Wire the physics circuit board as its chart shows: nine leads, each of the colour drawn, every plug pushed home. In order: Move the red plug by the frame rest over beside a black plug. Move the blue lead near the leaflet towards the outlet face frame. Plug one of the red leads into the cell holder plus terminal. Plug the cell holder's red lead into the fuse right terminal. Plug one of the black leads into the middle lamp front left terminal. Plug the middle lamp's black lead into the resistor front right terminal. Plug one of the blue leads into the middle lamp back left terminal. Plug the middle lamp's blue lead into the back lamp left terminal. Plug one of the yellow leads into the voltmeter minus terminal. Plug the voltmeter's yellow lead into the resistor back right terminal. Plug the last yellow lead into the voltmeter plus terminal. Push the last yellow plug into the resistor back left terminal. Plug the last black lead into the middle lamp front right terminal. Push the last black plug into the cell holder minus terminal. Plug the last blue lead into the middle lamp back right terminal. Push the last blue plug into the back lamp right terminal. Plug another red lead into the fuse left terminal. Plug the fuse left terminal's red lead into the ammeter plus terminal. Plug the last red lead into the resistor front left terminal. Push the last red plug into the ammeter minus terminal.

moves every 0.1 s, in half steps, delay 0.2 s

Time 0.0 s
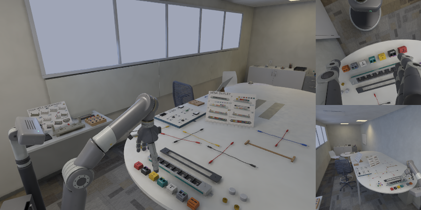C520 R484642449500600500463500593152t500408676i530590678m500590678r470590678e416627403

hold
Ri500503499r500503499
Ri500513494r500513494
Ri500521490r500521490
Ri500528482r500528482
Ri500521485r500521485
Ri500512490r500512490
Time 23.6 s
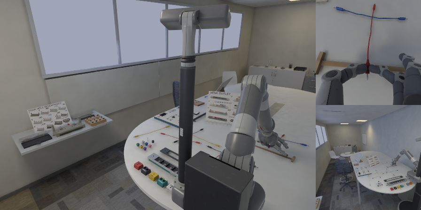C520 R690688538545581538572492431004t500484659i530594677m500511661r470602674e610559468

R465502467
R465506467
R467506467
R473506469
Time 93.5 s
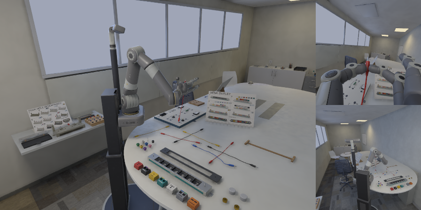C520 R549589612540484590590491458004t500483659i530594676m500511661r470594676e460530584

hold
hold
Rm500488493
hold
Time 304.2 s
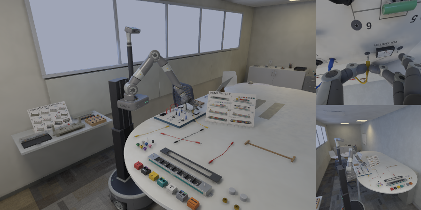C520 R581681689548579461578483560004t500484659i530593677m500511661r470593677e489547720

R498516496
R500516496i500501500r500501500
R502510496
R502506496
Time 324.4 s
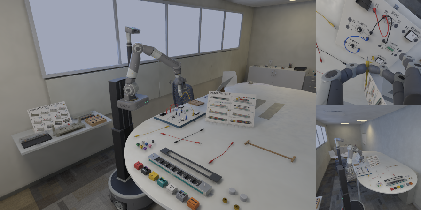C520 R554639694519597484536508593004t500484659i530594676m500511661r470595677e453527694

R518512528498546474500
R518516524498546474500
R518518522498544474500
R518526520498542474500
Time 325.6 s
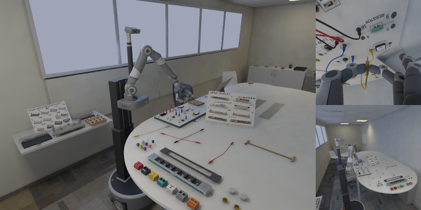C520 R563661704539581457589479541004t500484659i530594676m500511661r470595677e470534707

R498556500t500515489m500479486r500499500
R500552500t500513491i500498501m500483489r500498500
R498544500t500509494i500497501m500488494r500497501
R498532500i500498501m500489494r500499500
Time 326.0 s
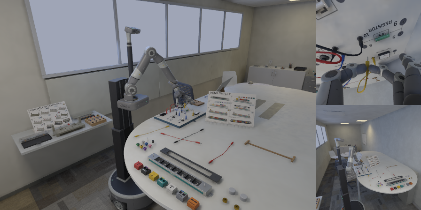C520 R563674704539581457589479541004t500484659i530594676m500511661r470594677e479539711

R498518498i500500499r500501500
R500510498
hold
hold
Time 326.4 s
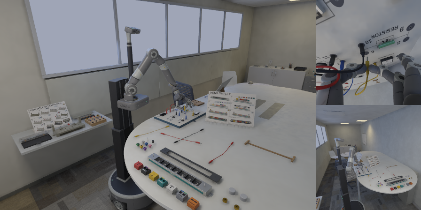C520 R563680704539581457589479541004t500484659i530592677m500511661r470593677e484542713

hold
hold
Ri500501500r500501500
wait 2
R498510498
R498518496
R500518496
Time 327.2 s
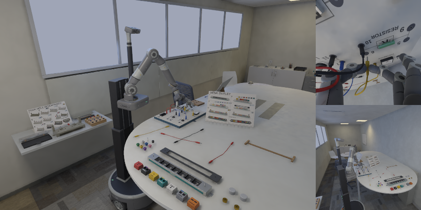C520 R563680704539581457589479541004t500484659i530594676m500511661r470595677e484542713

R502510498t500509495m500487492r500500499
R500504498
R500504496
R500504498
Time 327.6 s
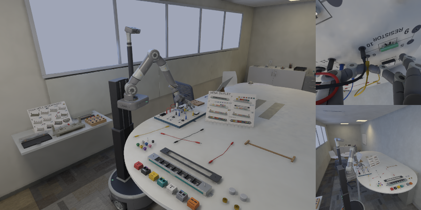C520 R563684704539581457589479541004t500484659i530594676m500511661r470595677e487544713

R500504500
hold
hold
R500502500
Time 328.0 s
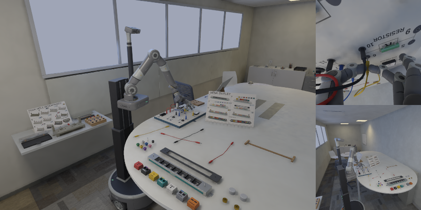C520 R563685703539581457589479541004t500484659i530594676m500511661r470595676e487545714

hold
Rm500486492
Rt500511493i500501500m500484490
Rt500513492m500481488
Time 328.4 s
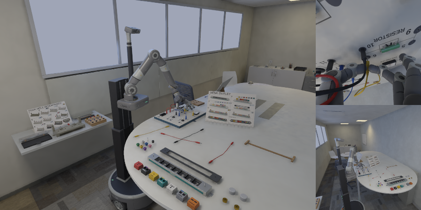C520 R563685703540581457589479541004t500484659i530594676m500511661r470595676e487545714

Rt500511493i500500501m500484490r500499501
Rt500514492m500480487
R502500504t500513492m500481488
R503502508i500499500m500480487
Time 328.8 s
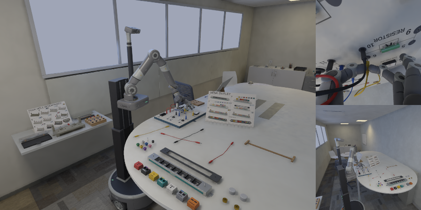C520 R563685703540581457589479541004t500484659i530595676m500511661r470595676e487545714

R503502508t500515491m500478486
R503502508t500516490m500476483
R503504508t500517489m500475482
R504506504
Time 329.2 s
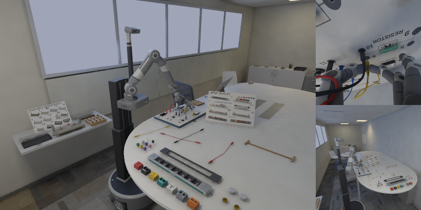C520 R563685704539581457589479541004t500484659i530594677m500511661r470594677e488545714

R504510502m500474482
R504512502
R504512502
R504508502
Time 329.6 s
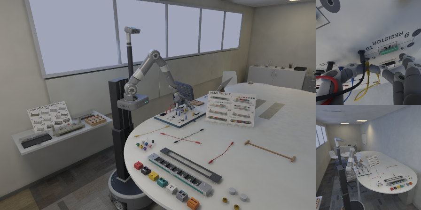C520 R563686705539581457589479541004t500484659i530594677m500511661r470594677e488546715

hold
hold
hold
hold
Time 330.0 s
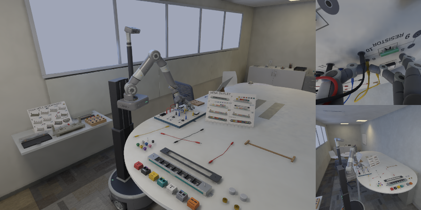C520 R563687705539581457589479541004t500484658i530594677m500511662r470594677e489546715

hold
R502504500t500515491i500503498m500477484r500504498
R502502500502500502500t500507495i500515492m500488491r500515492
R502496500513494511500t500498499i500526484m500502497r500522487
R502490500524488518500t500494500i500522487m500508498r500522486
R505486494528488523500t500494500i500515489m500509499r500516489
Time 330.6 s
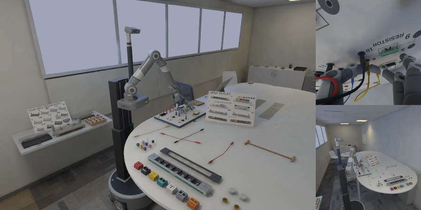C520 R563687705539582457589479541004t500484658i530597675m500511662r470598675e489546715

R505486494526488522500t500495500i500509493r500512491
R506488497526488522500t500498500i500506495m500503501
R504490496528488523500
R505492492528486523500
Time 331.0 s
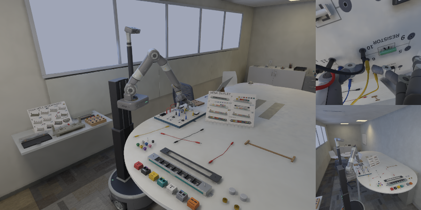C520 R563685705528593476588485546017t500479658i530621660m500519660r470622660e487543700

R505496490530486525500
R507500493528488523500t500506500m500495500
R507500495517494512500
Rt500506500m500495500
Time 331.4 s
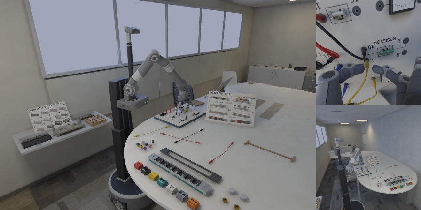C520 R564683705512599497585491552018t500478658i530625657m500520660r470624658e489546681

Rt500504500m500495500
R500500502t500499500m500495500
Rm500495500
Rm500494499
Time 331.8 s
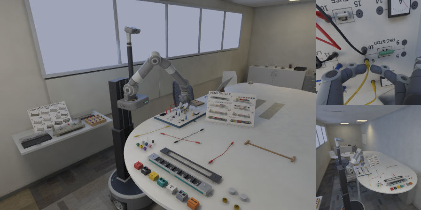C520 R564683704507600504584491554007t500483658i530625657m500514660r470624658e490549675

Rt500503498i500499501m500497498
Rt500508496i500495504m500493495r500497503
Rt500512494i500493506m500487491r500493506
Ri500493506m500485491r500490508
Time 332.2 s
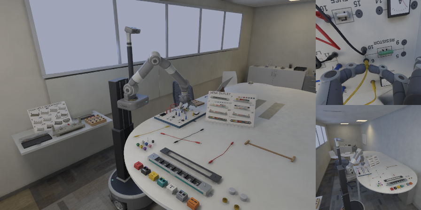C520 R564683704507600505584491554004t500482659i530625657m500509660r470624658e490549675

Ri500492506r500491507
R500504500t500511494i500492506r500492506
R500506500i500492506r500492505
R500510500i500492505r500492505
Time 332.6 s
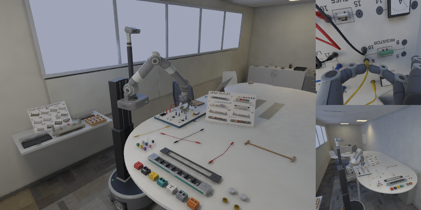C520 R564683704507600505584491554004t500483658i530617663m500511660r470615665e490549675

R500514500i500492505r500493504
R500518500r500493504
R500520500i500493504r500493504
R500522500
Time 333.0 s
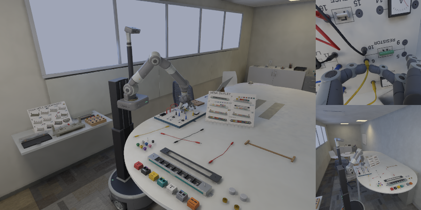C520 R564684704507600505584491554004t500483658i530607670m500511660r470606671e491549675

R500522502i500495503r500495502
R500520502
hold
Ri500499500r500497501
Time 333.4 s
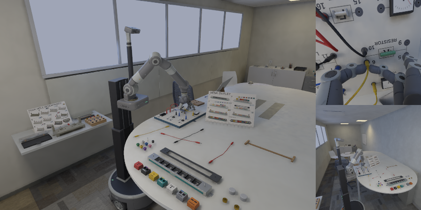C520 R564686704507600505584491554005t500483658i530601674m500511659r470599675e492550675

hold
hold
R500510502m500485492r500500501
R500504502t500507497i500508495m500491495r500510495
R498500504t500498499i500516490m500503499r500520489
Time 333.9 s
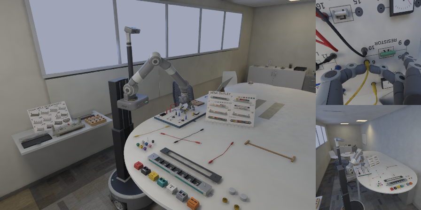C520 R564686704508600504584491554005t500483658i530599675m500511659r470595676e492550675

R493496507t500494500i500523485m500509500r500520487
R482490519t500493501i500519487m500511501r500517488
R472484526t500494500i500512491r500513490
R467476529t500498500m500504501
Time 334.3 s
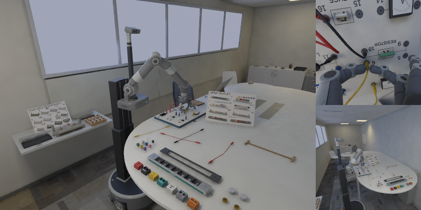C520 R563685705507600505584491554011t500481657i530617663m500515659r470614666e491549675

R467474527
R480484516m500499500r500501499
Ri500502498
hold
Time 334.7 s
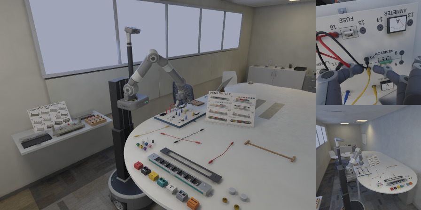C520 R556680712508600504584491554021t500477658i530623658m500521660r470624657e486544679

R500502500r500502498
hold
hold
hold
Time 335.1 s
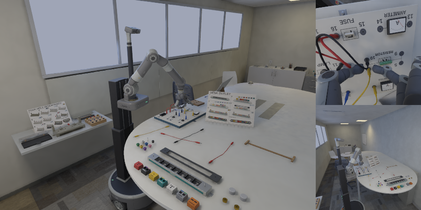C520 R556680712507600505584491554020t500477658i530623659m500520660r470623659e485544679

hold
R503494494t500498500m500502500
R505488488
R505478486
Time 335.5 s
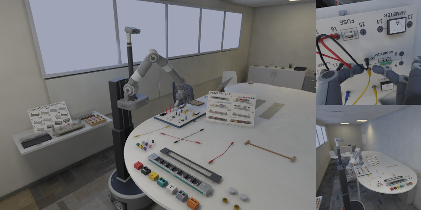C520 R556680712507600505584491554020t500477658i530623659m500520660r470623659e485544679

R505468488
R503458492
R500448496
R498446498
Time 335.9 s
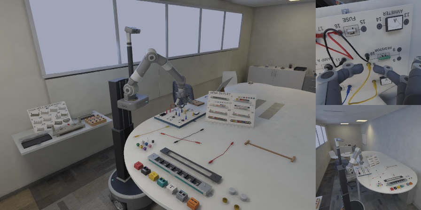C520 R557674709507600505584491554023t500475658i530623659m500522660r470623659e483542678

R498442498
R495422493
R485404485500498502500t500501500i500502498m500499500r500502498
R461418462497492506500t500503499i500501499m500496498r500501499
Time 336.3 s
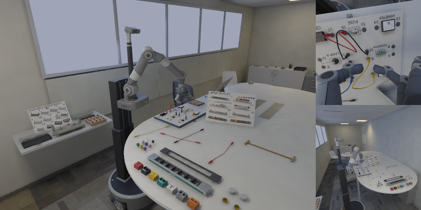C520 R557661708508600505584491554023t500475658i530623659m500522660r470623659e475538679

R441446441495486508500t500501500i500502498m500499500r500502498
R434474430495482512500t500503499i500501499m500497498r500501498
R432490428495478514500t500500501i500504497m500501501r500504496
R434498430493474515500
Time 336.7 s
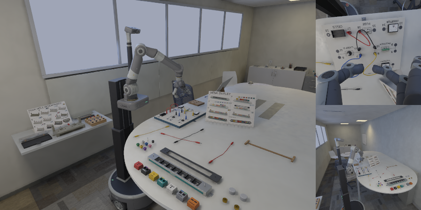C520 R547645699505600503579495560020t500477657i530622659m500520659r470622660e460530683

R434500432492472517500i500503497m500501501r500505496
R436500432492470519500i500501499r500505496
R438502434492470519500
R440502434494470520500r500501499
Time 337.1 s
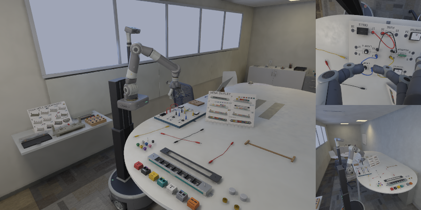C520 R532645683494600498565506575020t500477658i530625657m500520660r470623659e451528686

R439502436496468522500r500501499
R441502439496468522500
R441502439496468522500
R441502439498468524500
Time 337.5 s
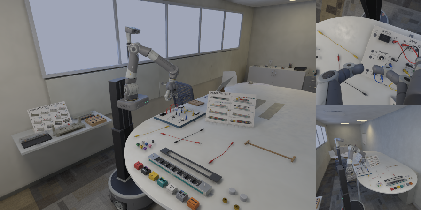C520 R519645669481598492543516589020t500477658i530625657m500520660r470623658e448527686

R443502441498468524500
R443504439500468524500e500502480
R441506439502468526500
R443510439502470526500
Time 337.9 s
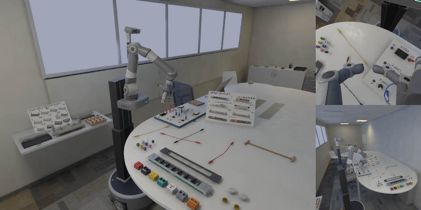C520 R506645656468594484517522596020t500477658i530625657m500520660r470623658e447527686

R445514441502470524500
R443520443504470526500
R443526443506470527500
R445534441506472527500
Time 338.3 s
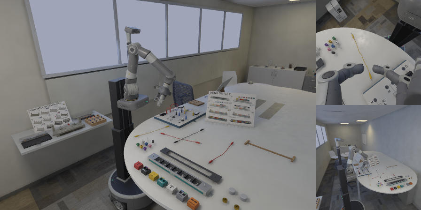C520 R493647642456587478490520598020t500477658i530625657m500520660r470623658e447527681

R445540441506474527500
R447546443508474525500
R449552445508476525500
R447558445508478525500
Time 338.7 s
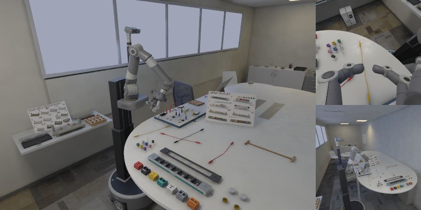C520 R481654630445579473467510594020t500477658i530625657m500520660r470623658e451530672

R447562445508478523500
R447564445508480521500
R445566445506484519500e524546430
R452568452505488514500e520546434
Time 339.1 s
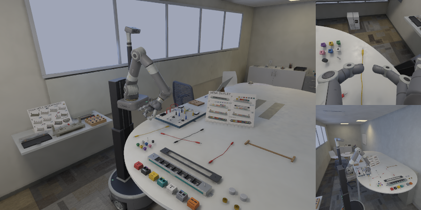C520 R469667617436570468452496587020t500477658i530625657m500520660r470623658e457537659

R463564463503490508500e521544446
R480548480502494504500
R494532495
R500516502
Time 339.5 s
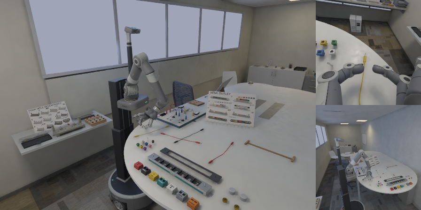C520 R459680608432565466446487583020t500477658i530625657m500520660r470623658e462547645

hold
hold
hold
hold
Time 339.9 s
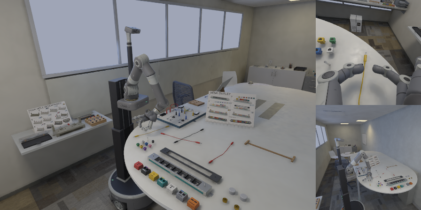C520 R459683608432565465445487583020t500477658i530625657m500520660r470623658e464549642

R491508491
R479516484500502500500
R472524479
R468526477500502500500
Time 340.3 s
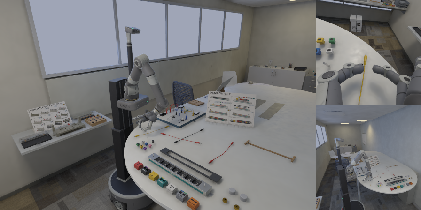C520 R458685606432565465445487583020t500477658i530625657m500520660r470623658e464550641

R468528477500504502500
R474532480
R483532486
R492528495e502522478
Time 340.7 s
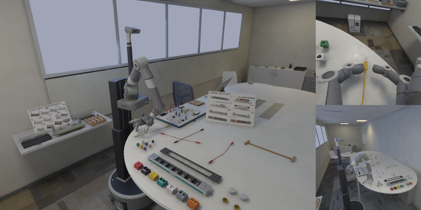C520 R451691601431564468448486584020t500477658i530625657m500520660r470623658e464554636

R498520500
R500512500t500505500m500496500r500501499
Rm500495500
R500502502t500505500
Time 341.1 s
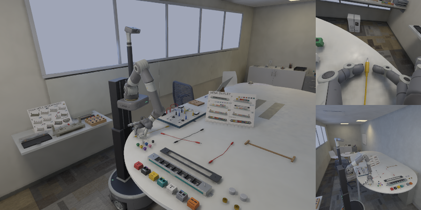C520 R449696600431564467448487584020t500477658i530625657m500520660r470623658e464559631

R500502502t500504500m500495500
Rt500503500m500495500
Rt500503500m500495500
Rt500504500m500495500
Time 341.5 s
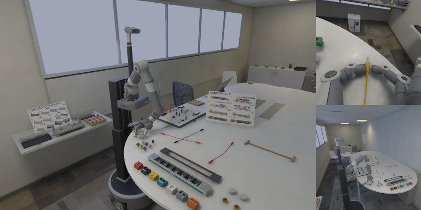C520 R449697600431564467448487584009t500482658i530625657m500515660r470623658e464559631

Rt500504500m500495500
Rt500502498i500499501m500495497r500501499
Rt500507495i500494505m500486491r500498502
Rt500512491i500493506m500478484r500494505
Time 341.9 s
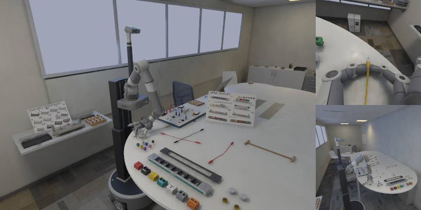C520 R449696600431564467448486584004t500485659i530625657m500512661r470623659e464559631

Rt500514490i500493506m500477483r500491507
Rt500515490i500492506m500475483r500490508
R500498498i500492506r500489508
R500494496496500498500i500492506r500490507
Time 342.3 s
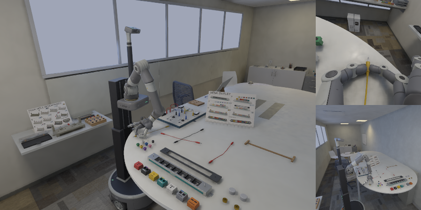C520 R449696601431564468448486584004t500484658i530618663m500512661r470620661e464559631

R500488496i500492505r500491506
R502482496i500492505
hold
R500496500i500493504r500502499
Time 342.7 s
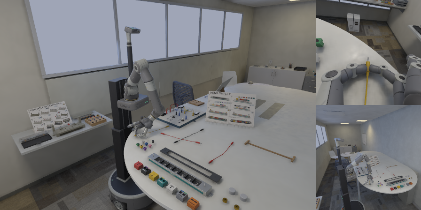C520 R449694601431565468448486584004t500484658i530608670m500511661r470608670e464558632

Rt500512492i500493504m500479486r500503498
hold
Rt500510494i500496502m500483489
Rt500507496m500487492r500499501
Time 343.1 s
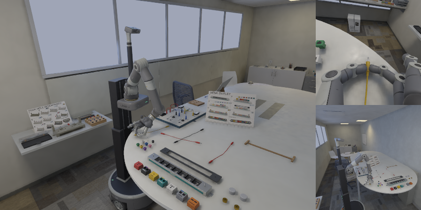C520 R449693600431565467448487584004t500484658i530600674m500511661r470606672e463556633

Rr500497502
Ri500499500r500498501
R500498500i500499500r500501499
R500492500t500508495i500499500m500486491r500501499
R502486500t500507496i500497501m500487492r500498501
R506478503500500498500i500498501
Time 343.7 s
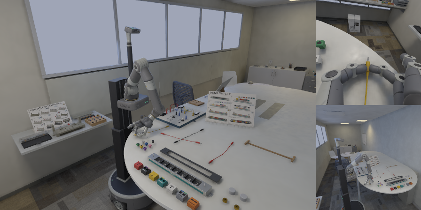C520 R449693600431565467448487584004t500484658i530597676m500511661r470604672e463556634

R512468505500500496500r500496502
R519458510501500492500
R525450512501500490500
R531440517501498488500r500497501
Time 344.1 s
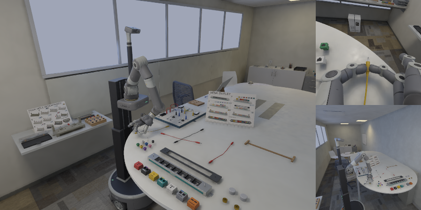C520 R451688601432566467448488584004t500484658i530595676m500511661r470603673e461552637

R536432519501498484500t500508495m500486491e456446564
R544422522502498480500t500510494m500484489r500497501
R548414524502500480500t500511494m500481488r500496501
R558410527500500478500t500513493m500479486r500496501
